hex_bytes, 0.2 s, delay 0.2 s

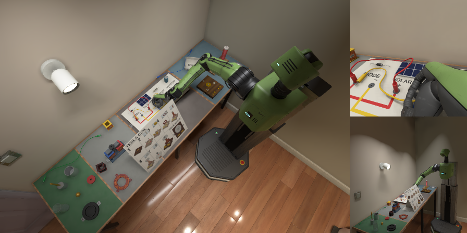R -138 1196 662, -36 82 -45, -74 4 67, 0, tips 19 39 107, 20 50 108, 7 45 62, -10 43 55. Base. Camera 1238, 1 90 44, 100 -1 0

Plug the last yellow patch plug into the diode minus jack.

7DB77D7BF8C17E27C3FFF800800800800800800800800800800800800800800800
